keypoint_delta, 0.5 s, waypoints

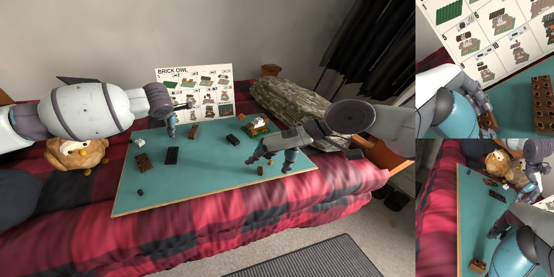R 208 402 299, -8 100 1, -97 -8 23, 75, tips 22 -8 153, 21 121 155, 9 54 93. L -176 428 518, 0 100 0, 33 0 -94, 26, tips 22 -34 153, 34 -81 154, 10 -80 154. Camera 481, 0 68 74, 100 0 0

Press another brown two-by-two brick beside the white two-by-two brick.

R500501500475497507525501496t500520500i500485499m500500500 L595463508495500513504500486t501480494i499509498m499511496
